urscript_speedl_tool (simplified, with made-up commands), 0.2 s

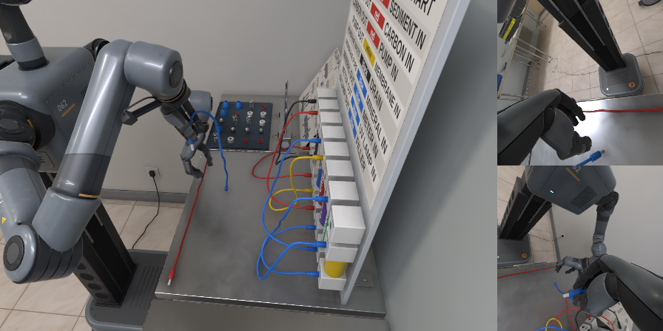R -146 409 567, 37 93 4, -46 14 88, 4, tips 15 38 123, 25 60 126, 6 57 124, -13 51 120. L -173 682 760, 41 91 -5, 79 -33 52, 29, tips 17 -24 123, 26 -69 125, 6 -70 124, -15 -70 121. Base. Camera 791, -2 67 74, 100 3 0

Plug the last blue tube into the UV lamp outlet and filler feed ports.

right: speedl(in_tool([0.000, 0.000, 0.000, 0.00, 0.00, 0.00]), a=5)
right: rq_move(255)
right: set_thumb([0.000, 0.000, 0.000])
right: set_index([0.000, 0.000, 0.000])
right: set_middle([0.000, 0.000, 0.000])
right: set_ring([0.000, 0.000, 0.000])
left: speedl(in_tool([-0.005, 0.002, 0.008, 0.02, -0.01, 0.00]), a=5)
left: rq_move(176)
left: set_thumb([0.000, 0.000, 0.000])
left: set_index([0.000, 0.000, 0.000])
left: set_middle([0.000, 0.000, 0.000])
left: set_ring([0.000, 0.000, 0.000])
set_base([0.000, 0.000, 0.00])
